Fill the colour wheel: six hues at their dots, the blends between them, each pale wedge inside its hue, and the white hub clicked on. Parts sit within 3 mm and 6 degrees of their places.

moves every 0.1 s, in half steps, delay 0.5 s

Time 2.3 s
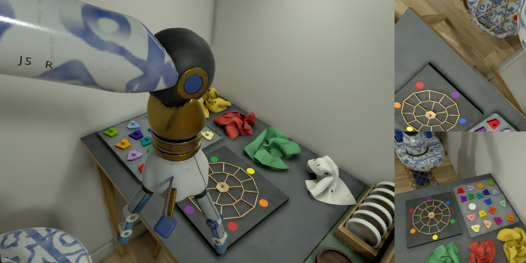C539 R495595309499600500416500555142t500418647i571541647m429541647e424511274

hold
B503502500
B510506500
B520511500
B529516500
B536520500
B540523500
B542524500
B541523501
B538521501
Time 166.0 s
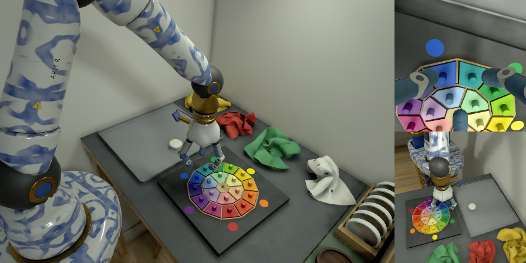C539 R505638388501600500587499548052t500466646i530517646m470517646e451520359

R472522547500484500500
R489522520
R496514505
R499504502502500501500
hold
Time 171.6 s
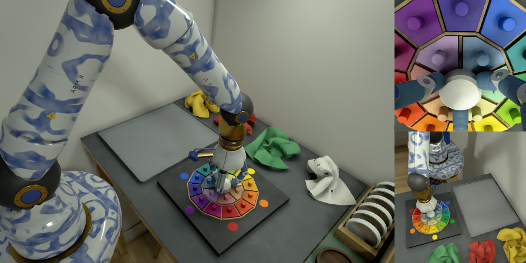C539 R524646370500600500535500594036t500473645i523513646m478513645e469526353

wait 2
R499510502
R499504502
R499500502
R499498502
R499498502
hold
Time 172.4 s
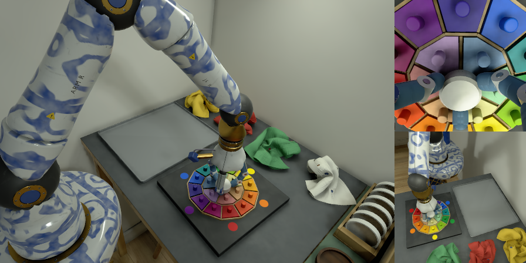C539 R524647370501600500535500594036t500473645i523514645m478513645e469526353

hold
Rt500514494i482489491m518489491
Rt500499500i499500500m501500500
Ri501500500m499500500
R500498500t500499500i501501500m499501500
Rt500499500i501501500
Rt500499500i501501500m499501500
Ri501501500
hold
R500492500t500495500i505503500m496503500
R500478500t500494500i506503500m495503500
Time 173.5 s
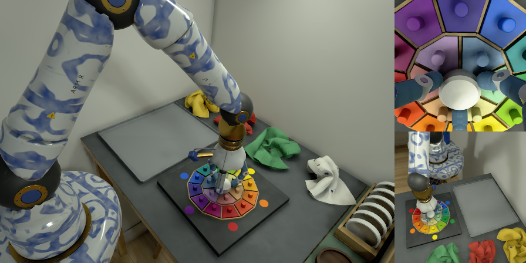C539 R524646370500600500535500594043t500470646i525515646m474514646e468526353

R494456498m495503500
R483430492
R467416484t500499501
R448416476
R437422470
R431434468
R439450471i501500501
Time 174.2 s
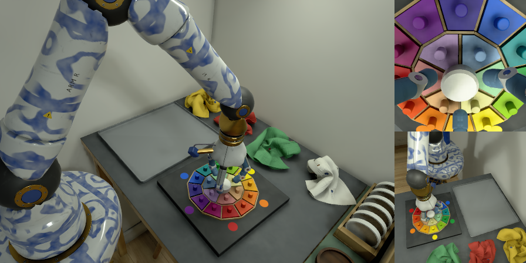C539 R523639370501600500535499594055t500464646i531518646m469518646e462521349

R457468480
R478484490
hold
R498500499
hold
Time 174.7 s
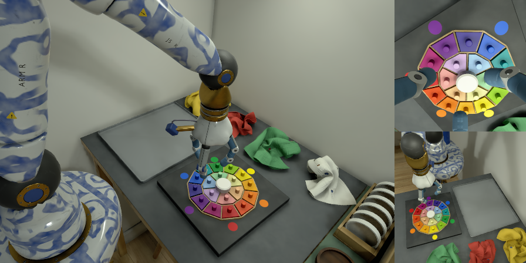C539 R510620363501600501535499594057t500463647i531519646m469518646e445513337

hold
hold
hold
hold
hold
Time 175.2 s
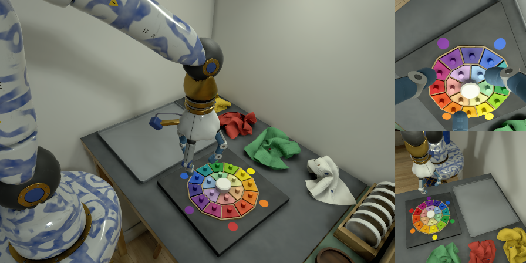C539 R504615361501600500535499594057t500463647i532519647m469518646e438511332

hold
hold
hold
hold
hold
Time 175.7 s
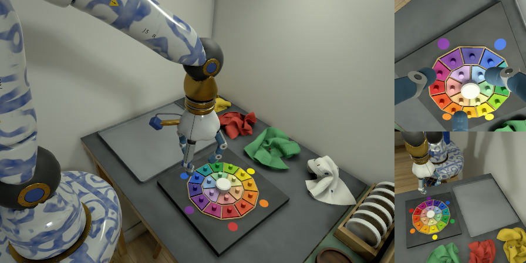C539 R504615361500600500535500594057t500463647i532519647m469518646e438511332

done
